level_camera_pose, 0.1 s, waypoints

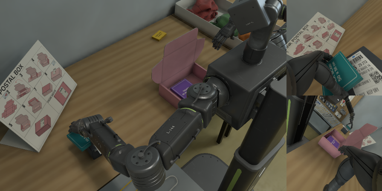R 439 934 1207, -2 100 -3, -75 -4 -67, 81, tips 13 -30 91, 17 109 91, 3 109 92, -11 110 89, -26 104 71. L -230 963 654, -2 100 1, 71 2 -70, 81, tips 13 15 101, 17 -94 102, 3 -92 104, -11 -92 101, -23 -86 87. Base. Camera 1076, 1 74 67, 100 -1 0
R610733552498600497425496433081t500500500i500500500m500500500r500500500l500500500 L442741413498600501571502430081t500500500i500500500m500500500r500500500l500500500 B500500500

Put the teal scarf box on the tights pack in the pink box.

R610733552497600498425496434081 L457741421499600502547502412081t497493502i500508502m501506501r500506502
